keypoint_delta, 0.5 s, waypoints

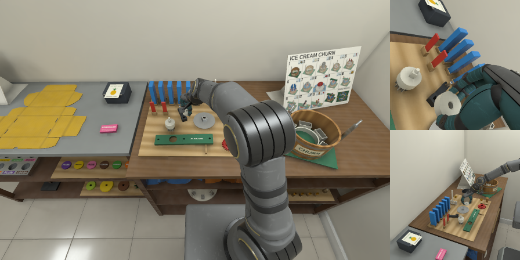R -35 540 526, 0 100 2, -47 -1 88, 33, tips 13 18 104, 18 63 106, 3 63 105. Base. Head 0 52. Camera 1542, 0 79 61, 100 0 0

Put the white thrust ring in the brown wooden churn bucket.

R696500451485500510518500492t502517496i499488498m500494499 E499500
